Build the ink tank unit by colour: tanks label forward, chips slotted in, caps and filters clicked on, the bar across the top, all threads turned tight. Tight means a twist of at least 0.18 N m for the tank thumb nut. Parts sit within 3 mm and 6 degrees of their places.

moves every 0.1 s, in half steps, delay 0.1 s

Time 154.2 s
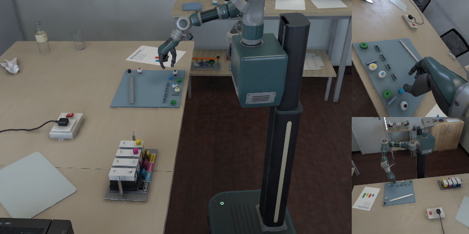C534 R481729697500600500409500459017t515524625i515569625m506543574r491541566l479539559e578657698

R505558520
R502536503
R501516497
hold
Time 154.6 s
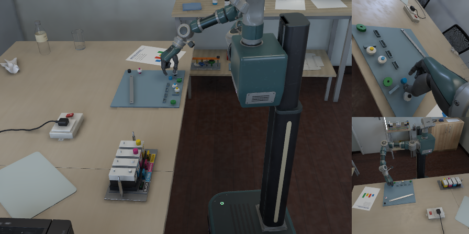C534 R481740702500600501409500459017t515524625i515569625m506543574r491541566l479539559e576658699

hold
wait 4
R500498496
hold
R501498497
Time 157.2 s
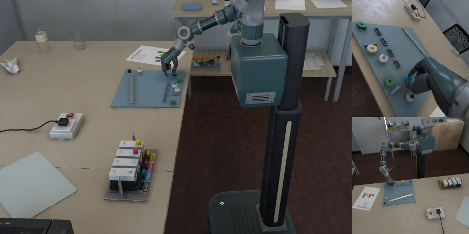C534 R482739700500600501409501459003t515535624i515563625m506544571r490540562l479539557e578658698

R482410416m500500497r500500497l500500498
R478430393
R475450379m500500497r500501497l500500498
R475466371
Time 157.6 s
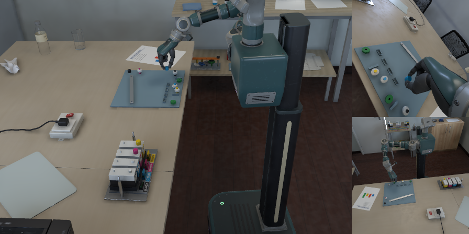C534 R477721682500600502409501459003t515535624i515563625m506544568r490540559l479539554e577654698

R476478369m500500497r500501498l500501498e453512511
R475486367497500499500e439528514
R475492367m500501498r500501498
R477494366
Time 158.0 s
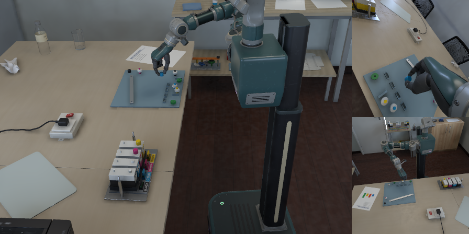C534 R472717658500600502409501459003t515535624i515563625m506544565r490541557l479540552e569657700

R478498365m500501498r499501499l500501499
R477498368
R477500368
R479500367
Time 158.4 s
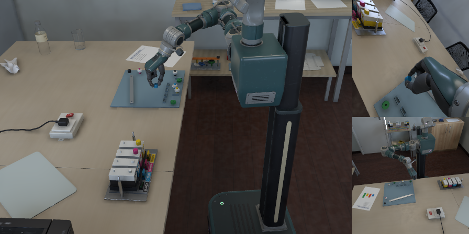C534 R467717630500600501409500460004t515535624i515563625m506545562r490542556l478541551e546665700

R481500366
R482498368
R482498368e367534417
R481500366e375526406
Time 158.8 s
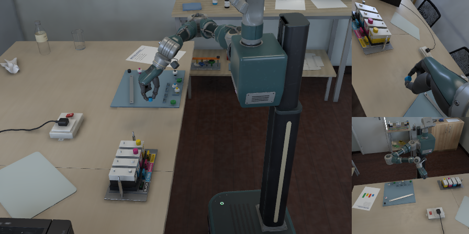C534 R462717603500600501408500460004t515535624i515563625m506545562r490542556l478541551e515675689

R481500366
R482498368
R484498367
R484498367e428508373
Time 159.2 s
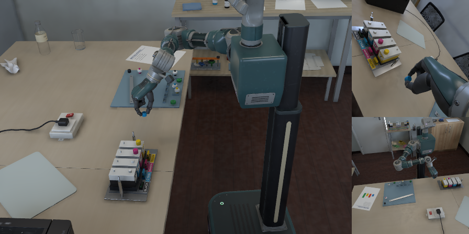C534 R457717575500600501408501460004t515535624i515563625m506545562r490542556l478541551e490680666

R484500367e441502372
R485500366e453500373
R485500366e464500373
R486502370e477500375
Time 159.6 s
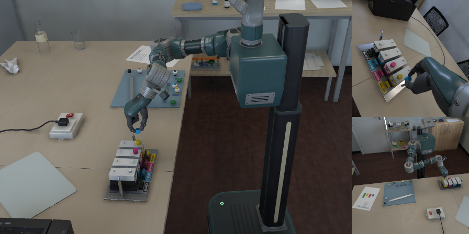C534 R453717547500600501408501460004t515535624i515563625m506545562r490542556l478541551e477681639

R487508385e488500387
R491516404e497504414
R495526443
R499530478
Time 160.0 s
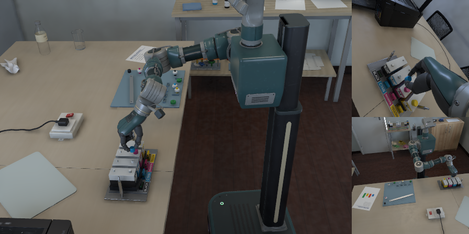C534 R450719520500600501408501460004t515535624i515563625m506545562r490542556l478541551e474682613

R501522497
hold
hold
hold
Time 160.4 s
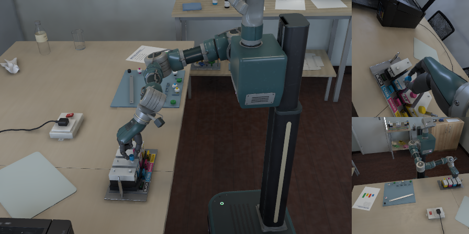C534 R450723519500600501408500460004t515535624i515563625m506545562r490542556l478541551e474683612

hold
hold
hold
R503500501
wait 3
R503502501501500502500
R506506499501500506500
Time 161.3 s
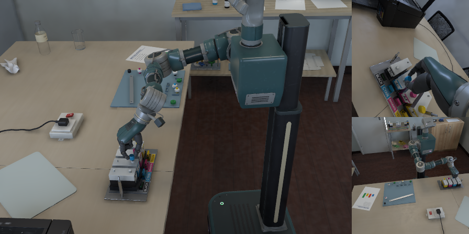C534 R450723520499600501408500460004t515535624i515563625m506545562r490542556l478541551e474683613

R506508499501500506500
R505508497
R502508499
R502510499
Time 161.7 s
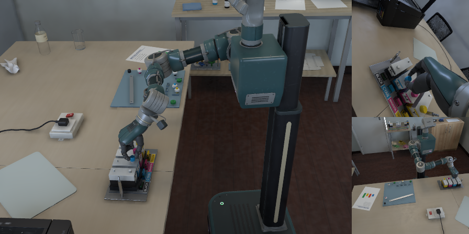C534 R450725519497600501408498460004t515535624i515563625m506545562r490542556l478541551e474684612

R502510499
R502508499
R502506499
hold
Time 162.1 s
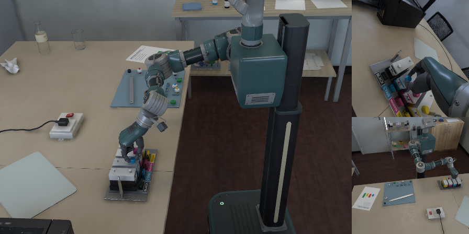C534 R450727519497600502408498460004t515535624i515563625m506545562r490542556l478541551e475685612

hold
Rt501511497i502488496r500501500
Rt501504499i501496499
Rt500499500i500501500r500499500
Rt500499500r500499500
Rt500498500i500502500
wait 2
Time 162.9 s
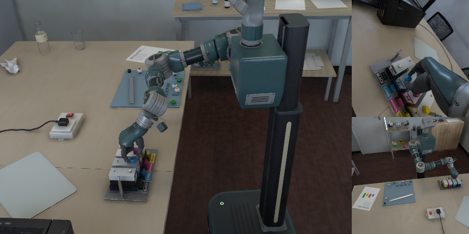C534 R450727519497600502408498460008t515532624i515565625m506545562r490542556l478541551e475686613

Rt500498500m500500501r500500501l500500501
R502496499t500497500i500499500m500499505r500500503l500500503
R502488499t500497500i499500500m500499508r500499503l500499503
R502480499t500502500i499499500m500499511r500499509l501498507
R503478498t500504500i500496500
R504480500m500500504
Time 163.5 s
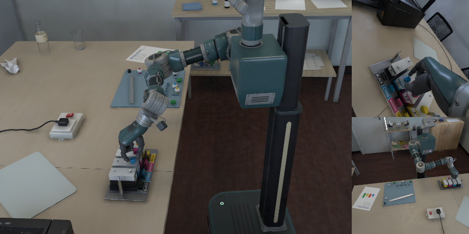C534 R450724519497600501408498460009t515530624i515565625m506543572r490540563l478539557e474684612

R503486501t500504500i500495500
Rt500503500i500496500
Rt500503500i500495500
Rt500503500i501495500
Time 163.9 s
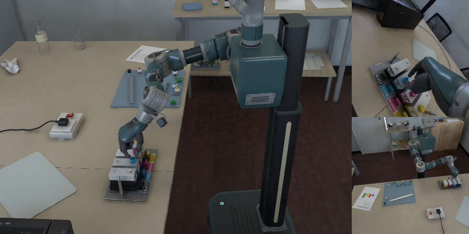C534 R450722520497600501408498460002t515534624i515560625m506543574r490541566l479539559e474683612

R502502499t500503500i501495500
R502504499t500504500i501495500
R502510499t500504500i500495500
R502516499t500504500
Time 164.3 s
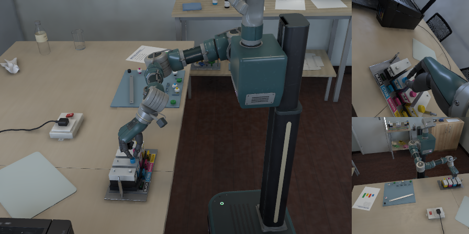C534 R450723520497600501408498460000t515539624i517554626m506543574r490541566l479539559e474684612

R502518499t500504500
R503524501t500505499i501493498r500500499
R503528501t501512496i502487496m500500497r500500497l500500498
R503534501t502518493i503482492l501500497e502508499
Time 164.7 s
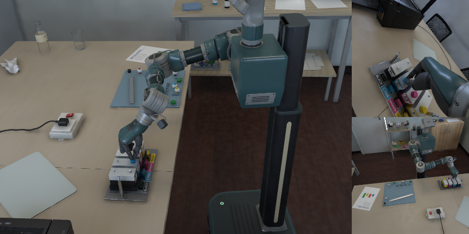C534 R450724519496600500408496460000t515540625i517552626m506543574r490541566l479539559e475685612

Ri503481492m500500497r500500497
Ri503481492m500500497r500500497l501501497
Rm500500497
Rm500500497r500500497l500500498
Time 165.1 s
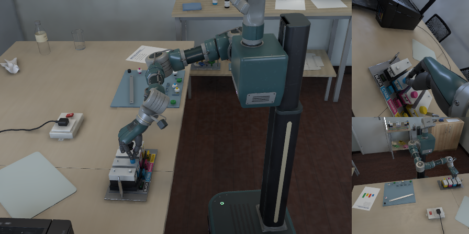C534 R450724519495600500408495460000t515541625i518550625m506543570r490541562l479540556e474684613

R505530501t502515494i501486494m500500497l500500498
R503516501502500499500t502510497i501492497m500500497r500501497l500500498
R503498501500500500500t501508498i499494498r500501499
R500478509500502500500t500502498i495500499m500500501r500500501l500500501
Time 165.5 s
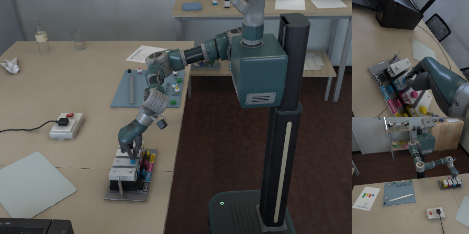C534 R450724519495600500408496460000t515540625i522547625m506544566r490541559l479540553e474684613

R499460531t501492500i497511501m500500506r500499504l500500503
R495464572500504500500t501486500i497519501m500499507l500499503
R490480612500508500500t501487500i498520500m500500506l501498503e506492603
R486492632502510499500r500500502l501499503e515492618
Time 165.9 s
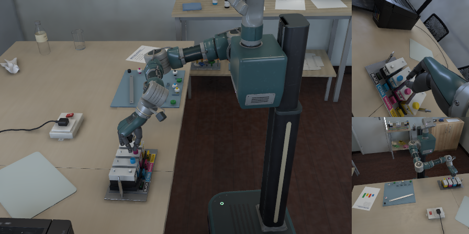C534 R449719526495600500408495462002t515533625i516556627m506543571r490540562l478540556e474682619

R484498633502510499500r500500502e525498621
R485500631501510497500r500500502e535496623
R488500631501510497500r500500502l500500501
R485498631502510499500r500500502l500500501
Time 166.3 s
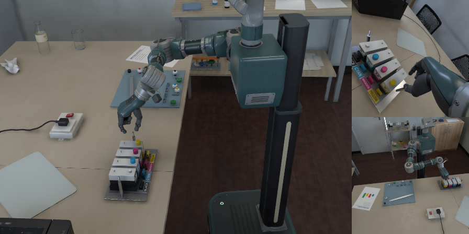C534 R446718555496600500405496469017t515525624i515569625m507543574r490540564l479539558e479681645

R485502631502510499500
R485502631500508500500e573486608
R485500631500508500500
R485498631502510499500
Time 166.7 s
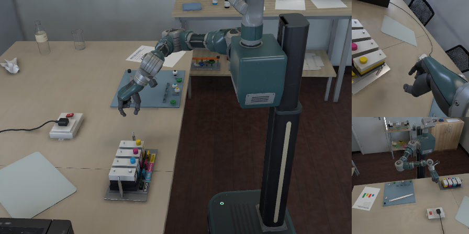C534 R442718583497600500403497475017t515524624i515569625m507543574r490540566l479539559e492680669

R485500631501510497500
R485500631501510497500
R485500631500510500500
R485500631500510500500e583472552
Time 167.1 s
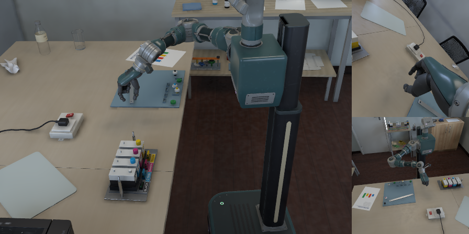C534 R439718615498600501401498483017t515524624i515569625m507543574r490540566l479539559e514675688

R483500632502510499500
R483498632502510499500
R483500632500510500500
R484500633500510500500
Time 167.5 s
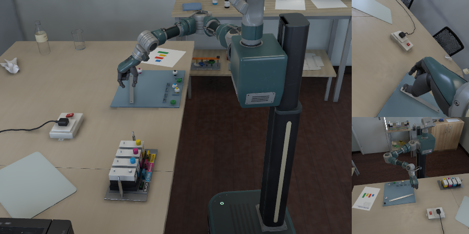C534 R435718643499600501401499490017t515524624i515569625m507543574r490540566l479539559e529671696

R486498632500510500500
R485498631502510499500
R483500632502510499500
R483500632502510499500
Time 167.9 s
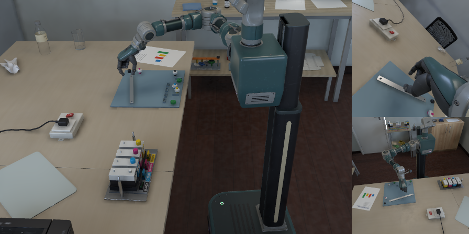C534 R432718668500600501400500496017t515524624i515569625m507543574r490540566l479539559e535669698

R484502633501510502500
R485508631501510502500
R485516631502510499500
R485530626502510499500e466512489
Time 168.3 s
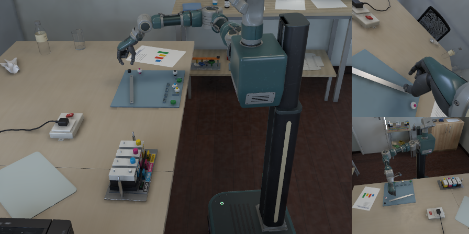C534 R429719697500600500400500503017t515524624i515569625m507543574r490540566l479539559e536669698

R487544618502510499500e457512485
R491562593503508501500
R493574564
R497570532501502502500
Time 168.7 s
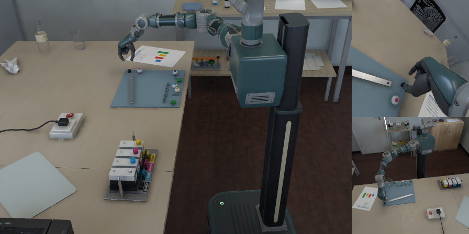C534 R426731723501600500400501510017t515524624i515569625m507543574r490540566l479539559e526674694

R501552511
R504528500
R503508498502502499500
hold
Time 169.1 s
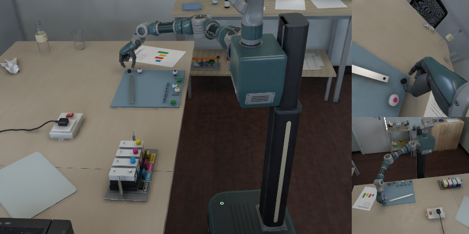C534 R426741726501600500401500510017t515524624i515569625m507543574r490540566l479539559e524677693

hold
hold
hold
R501496495
R502496492
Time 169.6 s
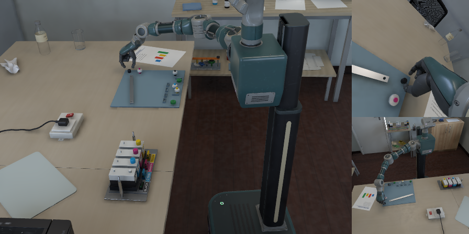C534 R426740726501600501401501511017t515524624i515569625m507543574r490540566l479539559e524677693

R503496494
hold
hold
R503506498
R506514499500498500500
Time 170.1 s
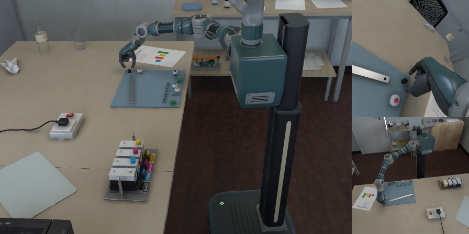C534 R426740725501600501401501511017t515524624i515569625m507543574r490540566l479539559e524676693

R505520497
R503520498t500503500i500499500
R501514497t500505500i500497500
R501506497t500505500i500497500
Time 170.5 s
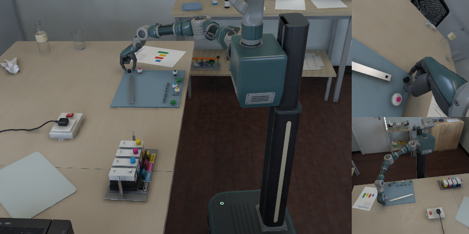C534 R426745726501600501401501510015t515526624i515569625m507543574r490540566l479539559e524678693

R502502496t500505500i500497500
Rt500504500i500496500
Rt500504500
Rt500504500i500496500
